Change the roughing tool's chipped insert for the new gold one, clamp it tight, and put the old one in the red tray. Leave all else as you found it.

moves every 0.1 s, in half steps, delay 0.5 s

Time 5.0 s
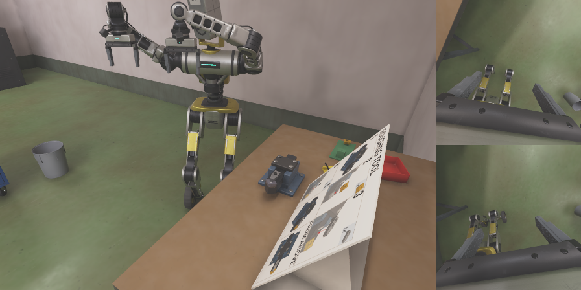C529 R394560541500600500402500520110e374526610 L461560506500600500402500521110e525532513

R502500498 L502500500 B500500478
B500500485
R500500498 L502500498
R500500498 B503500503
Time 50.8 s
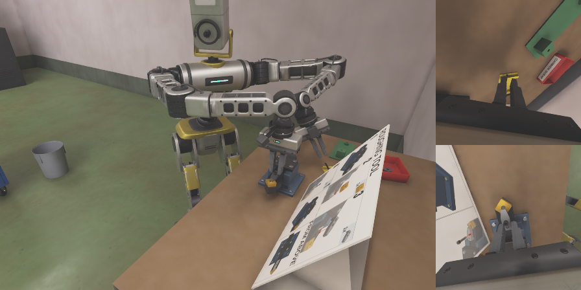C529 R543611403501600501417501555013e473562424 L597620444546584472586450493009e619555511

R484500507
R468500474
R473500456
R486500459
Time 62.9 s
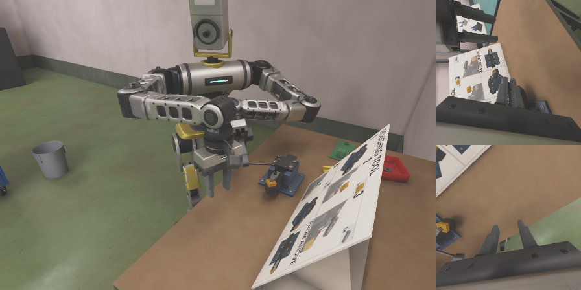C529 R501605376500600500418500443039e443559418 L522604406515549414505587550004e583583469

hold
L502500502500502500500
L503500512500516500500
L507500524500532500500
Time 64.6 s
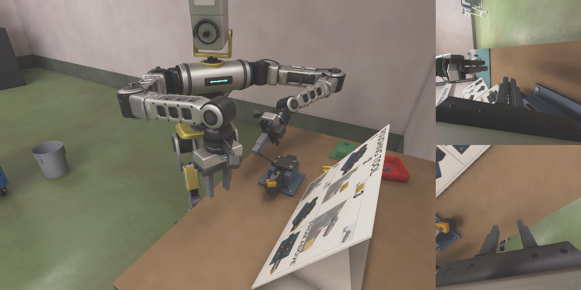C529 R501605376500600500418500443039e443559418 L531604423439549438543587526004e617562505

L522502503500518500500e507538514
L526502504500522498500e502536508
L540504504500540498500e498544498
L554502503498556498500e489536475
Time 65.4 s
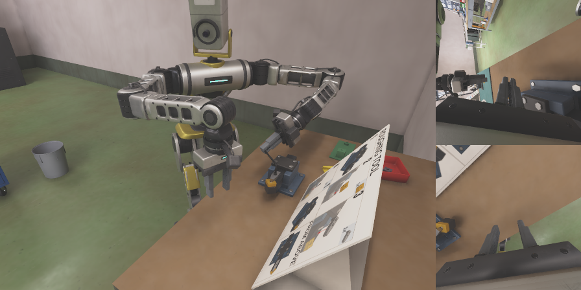C529 R501605376500600500418500443039e443559418 L539603426420549465549586509004e619569508

L523500491498516500500
hold
L510500495
hold
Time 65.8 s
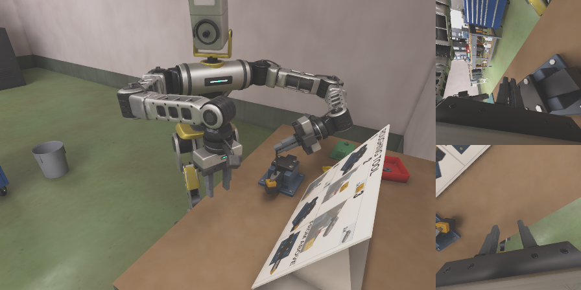C529 R501605376500600500418500443039e443559418 L549603426412548503547587486004e613573495

hold
Le498518500
Le496530500
Le494536500
Le490540497
Le488542497
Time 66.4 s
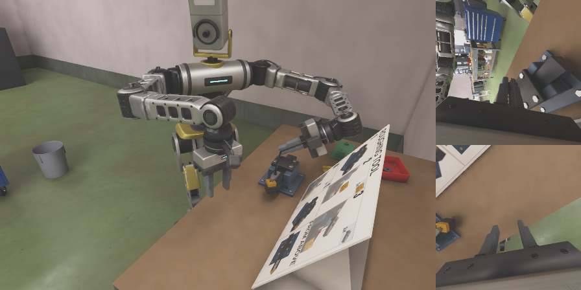C529 R501605376500600500418500443039e443559418 L551603426413548510546587482004e610573492

Le482552495
Le482544495
Le476548493
Le469566490
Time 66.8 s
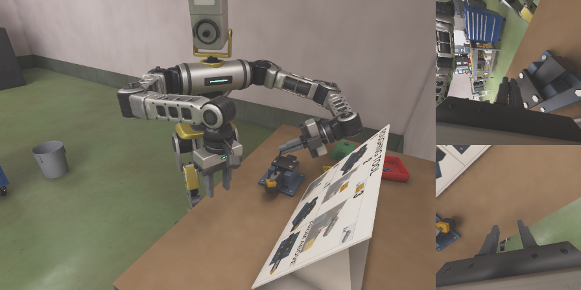C529 R501605376500600500418500443039e443559418 L551603426413548510546587482004e609580492

Le457584487
L504502496500494500500e468560496
L496502500500486500500
L488502501500480500500
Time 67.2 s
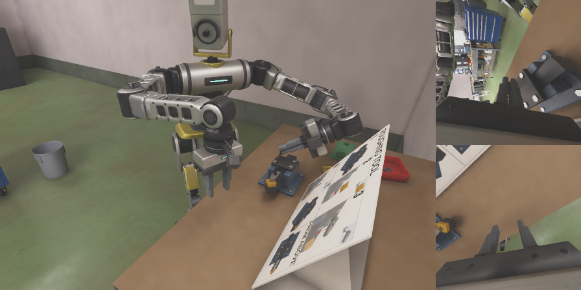C529 R501605376500600500418500443039e443559418 L551603426413548510546587482004e608584492

L484500503500480500500
L486500503500486500500
L492500502500494500500
L496496500500496500500
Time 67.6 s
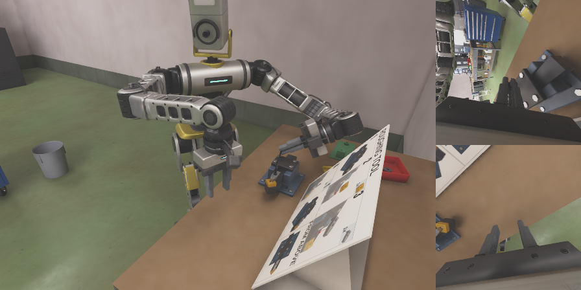C529 R501605376500600500418500443039e443559418 L551603426413548508547587483004e602597492

L494486500500494500500
L482482499500478500500
L464488500500454500500
L450496497500436500500e518522561
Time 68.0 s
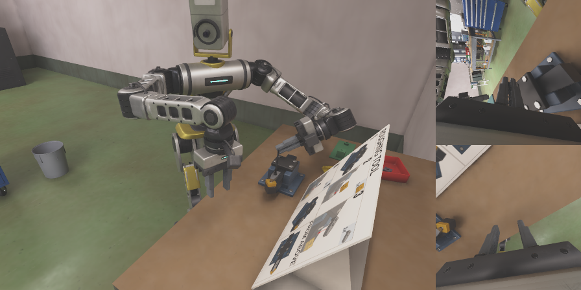C529 R501605376500600500418500443039e443559418 L549603427413549496549587488004e605599497

L448498491500430500500e511520549
L449500487500430500500e504512528
L453500483500434502500e492512502
L457498477498438502500e474524474
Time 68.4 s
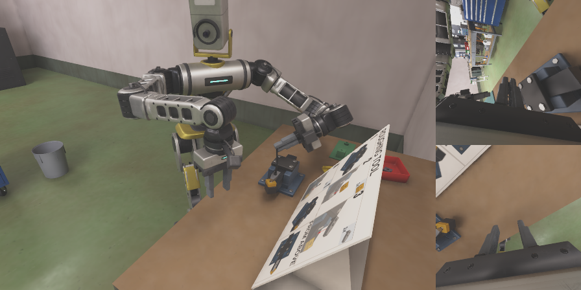C529 R501605376500600500418500443039e443559418 L545601426414549486550586495004e607600502

L464500474500442502500
L475500476500452502500
L485502481498466500500
L493502490498482500500
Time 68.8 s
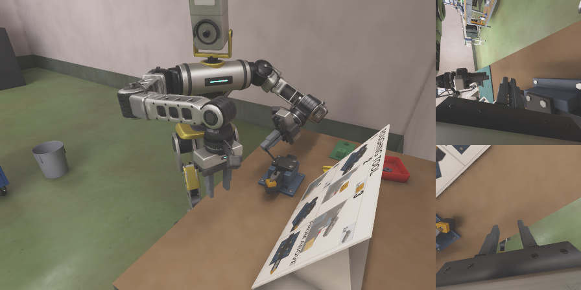C529 R501605376500600500418500443039e443559418 L534601424433550445547586521004e608603508

hold
hold
L502500500
hold
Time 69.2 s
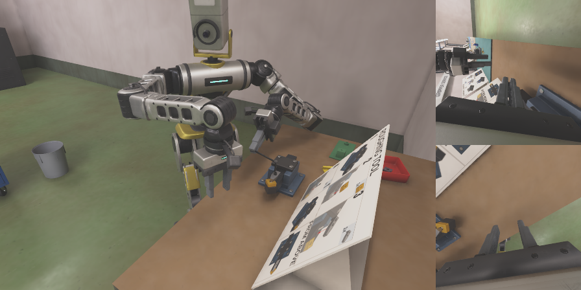C529 R501605376500600500418500443039e443559418 L527601419458549424535587536004e598610500

L502502500
L502504502
L502504502498502500500
L502504502
L502506502
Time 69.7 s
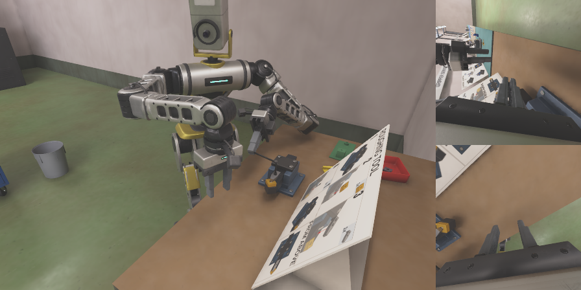C529 R501605376500600500418500443039e443559418 L527601419462548421533587537004e597611499

L500508500
L500510500
L500508500
L500506500
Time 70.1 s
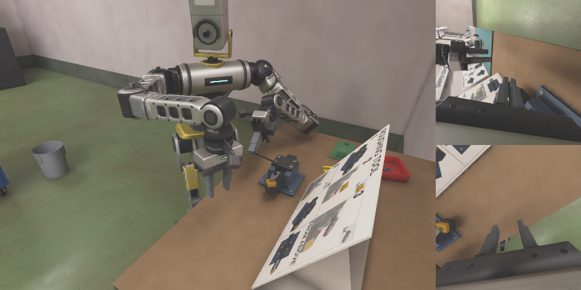C529 R501605376500600500418500443039e443559418 L527602419461548421533587536004e598611501

hold
hold
L498502498502496500500
L496500498500492500500
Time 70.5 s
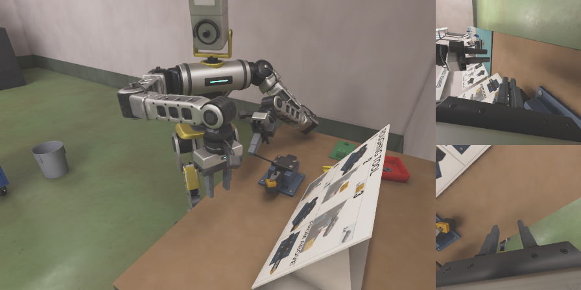C529 R501605376500600500418500443039e443559418 L527603419461547421534587535004e598612502

hold
L498500502500500500500
L502500506500508500500
L504500508500512500500
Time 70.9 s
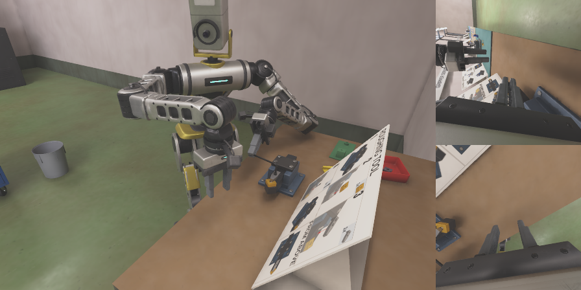C529 R501605376500600500418500443039e443559418 L527604419462548421533587536004e597613501

L505500508502512500500
L506498504502508500500
L504498502500504500500
hold
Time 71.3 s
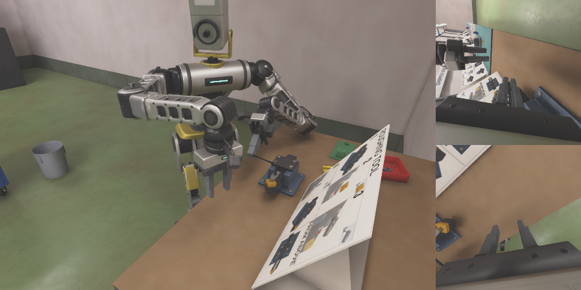C529 R501605376500600500418500443039e443559418 L527604419462547421534587536004e597613502

L500500500500500500500
hold
L502500502500502500500
L509502509500512500500
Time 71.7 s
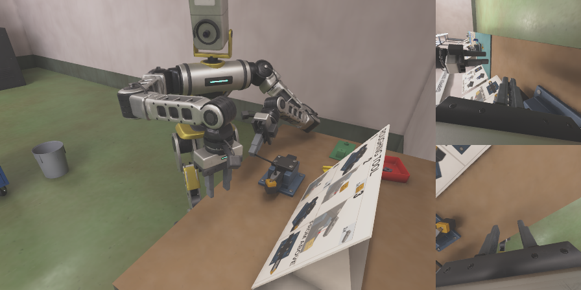C529 R501605376500600500418500443039e443559418 L528604420457548423536587534004e600611504

L519502515502524500500
L529502520502538500500
L541502523502548498500
L551502521502552496500e530464526
L555502517500552496500
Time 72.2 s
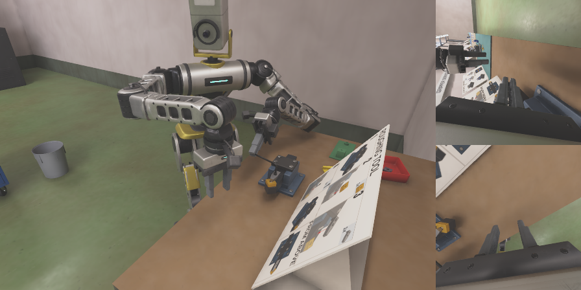C529 R501605376500600500418500443039e443559418 L529604421454547425537587532004e602610505

L558502510500554498500
L560502506500554496500
L562502498498556496500
L563502492498556498500
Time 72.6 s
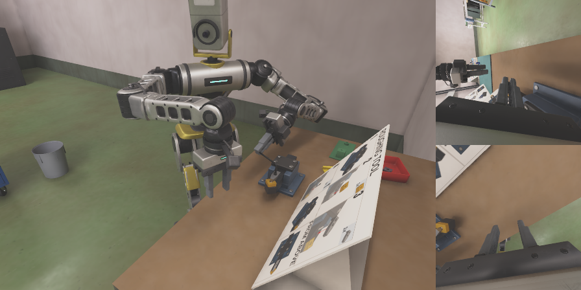C529 R501605376500600500418501443039e443559418 L534604425430548447546587518004e610601511

L557502487498546498500
L547502487498534496500
L533502488498518496500
L523502491498504498500
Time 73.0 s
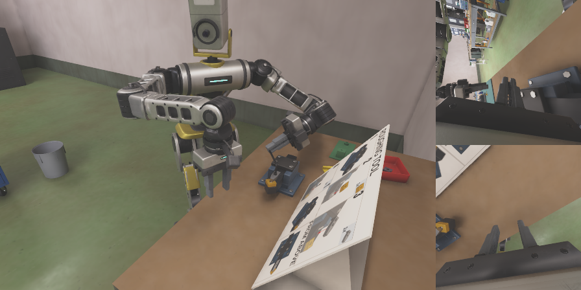C529 R500605376500600500418500443039e443559418 L544603427414547483548587497004e608599504

hold
hold
L508502495498488498500
L498502498498480496500
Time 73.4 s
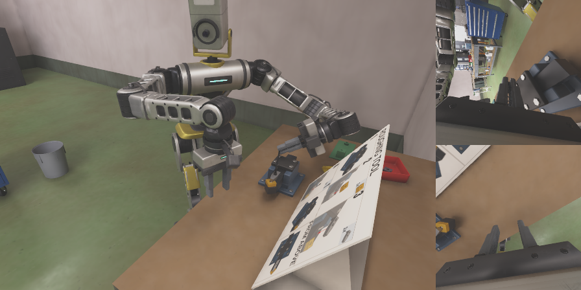C529 R500605376500600500418500443039e443559418 L551603426412547508545588483004e603595491

L490502501500478498500
L484502503500482500500
L488500503500488500500
L494498502
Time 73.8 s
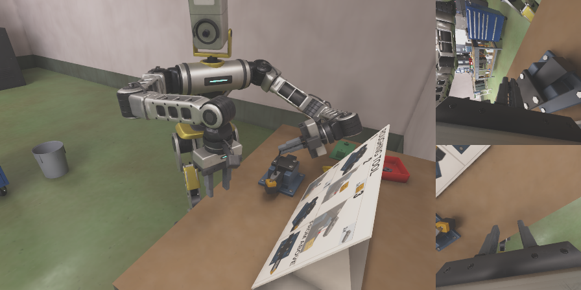C529 R501605376500600500418500443039e443559418 L551603426412547506545588483004e604596493

L498488500
L502476502498498494500
L522478507492494473500
L547492513485492451500
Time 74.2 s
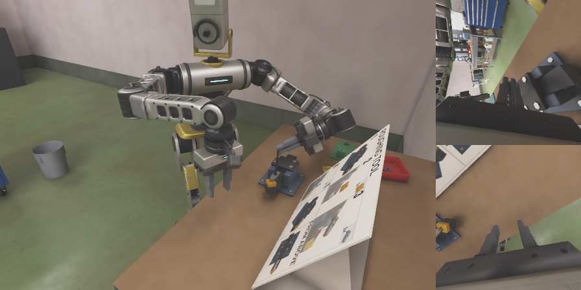C529 R501605376500600500418500443039e443559418 L548603427412547494548587489004e606598499

L573508520480494427500
L593518524479496411500
L603520526482496405500
L603518526488494409500
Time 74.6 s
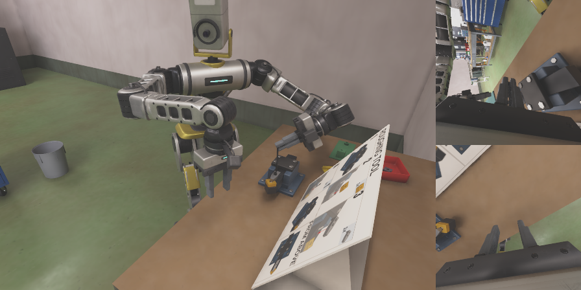C529 R501605376500600500418500443039e443559418 L550600427417555491555582488004e608594499

L587518523494488432500
L571522520497482452500
L579540523495486448500
L591556526492492435500
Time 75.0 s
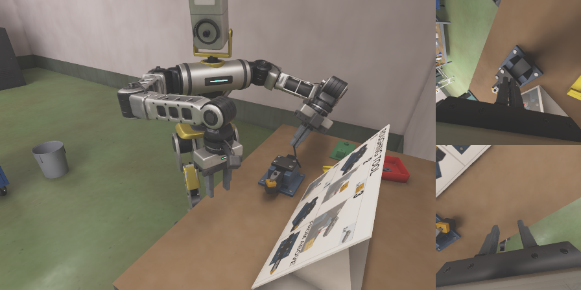C529 R501605376500600500418500443039e443559418 L569603432465591477593532482004e616582505

L583562525494496438500
L563560520497498450500
L535552510500500472500
L512542503
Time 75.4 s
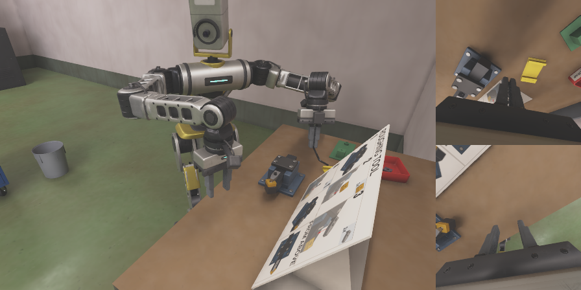C529 R501605376500600500418500443039e443559418 L587609438512595472599486492004e618578510

L502524500
hold
hold
hold
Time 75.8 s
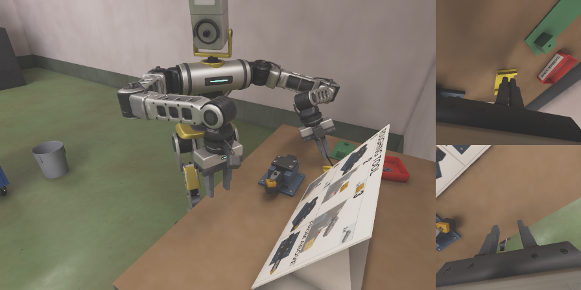C529 R501605376500600500418500443039e443559418 L601621442545584470587451494004e619581516

L498506500
L498512500500500498500
L498514500
L500512500
L500508500
L500504500500500500514
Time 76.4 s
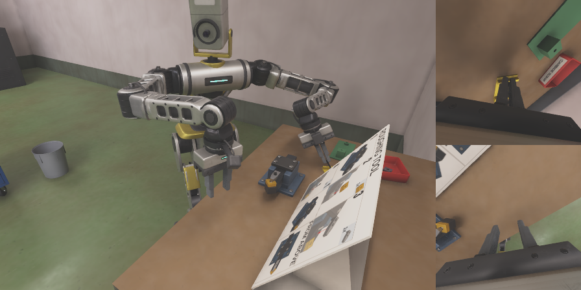C529 R501605376500600500418500443039e443559418 L601624442545584470587451494004e619582516

L500502500500500500506
L500500500
hold
hold
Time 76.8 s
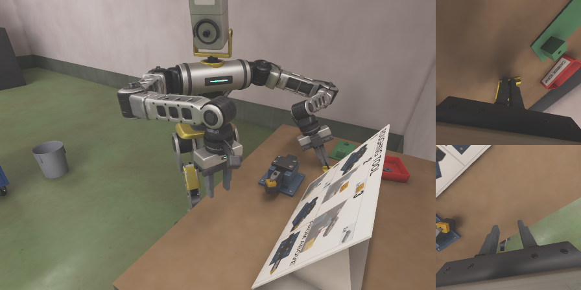C529 R501605376500600500418500443039e443559418 L601627442546584471587450494004e618583516

hold
L494488504
L485476509
L477460515
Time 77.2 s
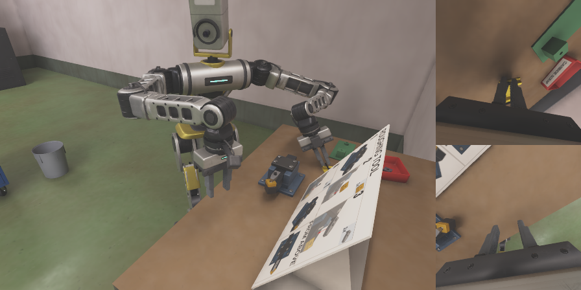C529 R501605376500600500418500443039e443559418 L601627442546584471587450494010e618584516

L471448518
L467438522
L462432526500500500540e501462478
L460428528500500500540e503442476
L462428528502500500536e499430476
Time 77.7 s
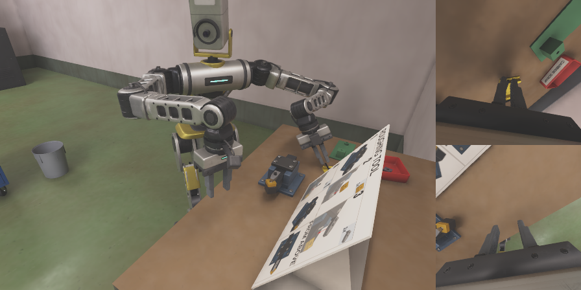C529 R501605376500600500418500443039e443559418 L599624443546584471587450494010e619582515

L471446520e501440484
L481466513500498500500e499458488
L492486505e498482492
L498494502e500494500
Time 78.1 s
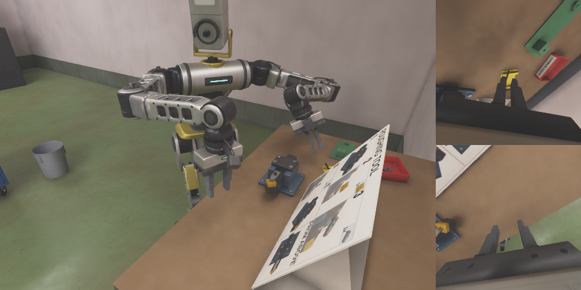C529 R501605376500600500418500443039e443560418 L591610448546584470587450494039e619574511

Le500496502
hold
hold
hold
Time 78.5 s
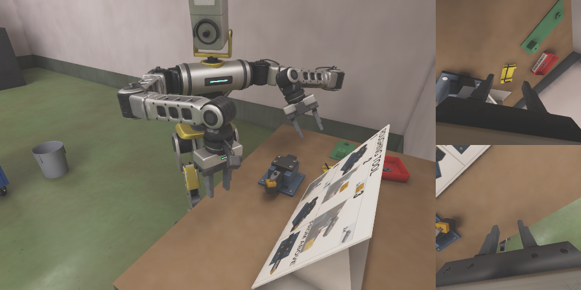C529 R501605376500600500418500443039e443559418 L585599452546584470586450494060e619565508

hold
hold
hold
hold
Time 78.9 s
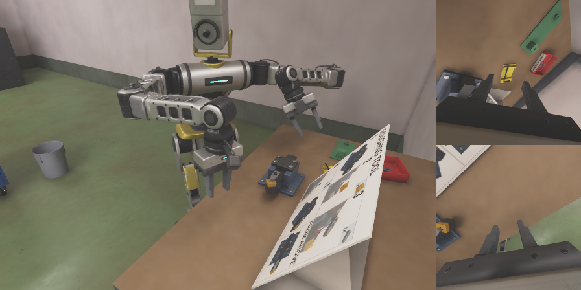C529 R501605376500600500418500443039e443559418 L585599452546584471587450494060e619565509

hold
hold
hold
hold
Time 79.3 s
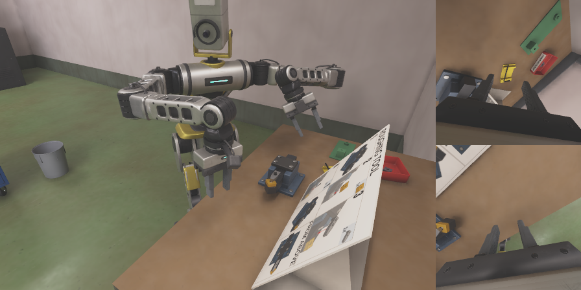C529 R501605376500600500418500443039e443559418 L585599452546584471587450494060e619565509

hold
hold
hold
hold
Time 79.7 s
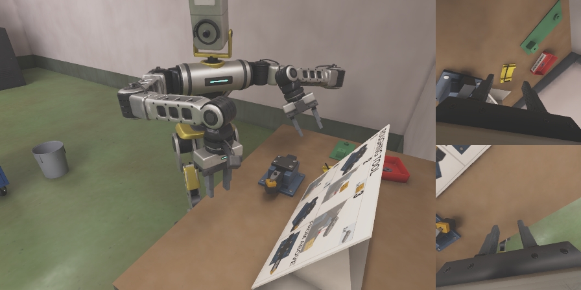C529 R501605376500600500418500443039e443559418 L585599452546584471587450494060e619565509

done
